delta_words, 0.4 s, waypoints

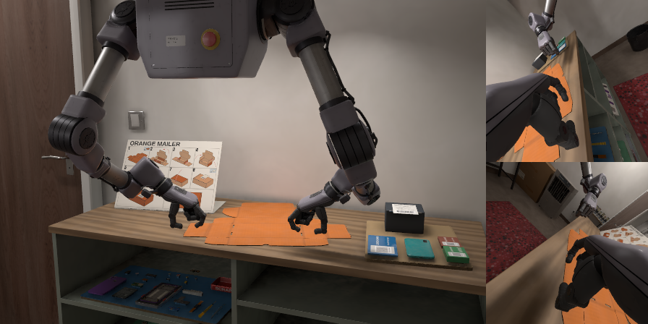R 188 442 1345, -9 99 12, -97 -12 23, 24, tips 16 19 109, 23 74 110, 5 44 74, -11 40 66, -27 37 60. L -170 441 1397, 13 99 8, -99 13 5, 24, tips 16 -20 108, 23 -73 110, 5 -44 74, -11 -40 66, -27 -38 60. Base. Camera 498, 0 17 99, 100 1 0

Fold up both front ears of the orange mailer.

R right 1 away 1 tipaway 0t500499500i500500500m500500501r500500500l500500500 L right 1 away 1 tipaway 0 open 1t500501500i500500500m500500501r500500500l500500500 B561432574
